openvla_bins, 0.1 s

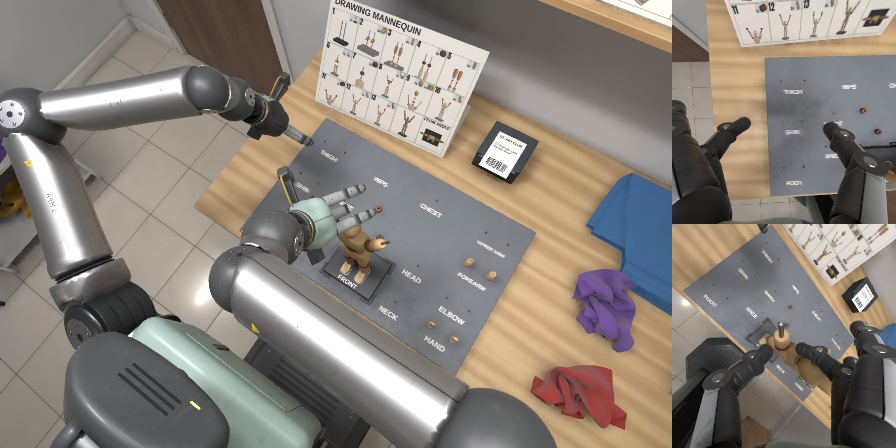R -19 -9 735, 26 -12 96, 88 -38 -29, 26, tips 0 -22 145, 23 80 144, 0 21 146, -23 80 144. L -107 -226 964, 34 0 94, 76 59 -27, 85, tips 0 56 145, 23 -102 129, 0 -47 146, -23 -102 129. Base. Camera 1049, -9 -32 -94

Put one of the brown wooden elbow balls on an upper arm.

136 127 117 129 126 134 56 128 128 128 128 131 126 128 128 128 128 132 126 136 135 132 125 126 134 135 128 126 127 128 128 128 128 131 124 128 128 128 128 128 128
